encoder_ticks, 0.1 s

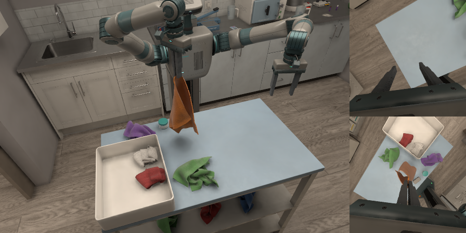R joints 137 31 -105 81 -52 106 -67, 565 -200 1277, 0 0 -100, -88 -47 0, 4. L joints 119 42 -103 89 111 -98 27, 628 289 1103, 0 0 -100, -32 -95 0, 80. Torso joints 631. Base. Camera 1363 -387 1761, -74 14 -66, 25 96 -7
3608,2395,859,2968,1457,3259,1281,4,3407,2529,879,3057,3315,936,2355,80,631,0,0,2048

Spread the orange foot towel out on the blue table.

3606,2397,859,2974,1456,3256,1284,6,3405,2530,877,3060,3314,940,2356,80,657,0,0,2048
